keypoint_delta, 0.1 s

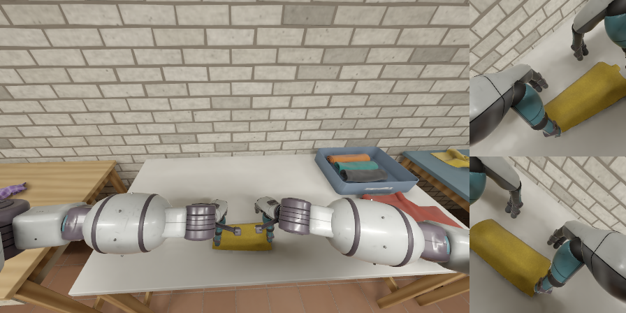R 118 624 367, 0 100 0, -19 0 98, 104, tips 21 -4 153, 30 120 155, 6 120 155. L -57 625 355, 0 100 0, -10 0 -100, 104, tips 21 4 153, 30 -120 155, 6 -120 155. Base. Head 0 38. Camera 1504, 0 62 79, 100 0 0

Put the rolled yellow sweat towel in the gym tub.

R499513502499500505501500496t500500500i500500500m500500500 L500513502501500504499500496t500500500i500500500m500500500
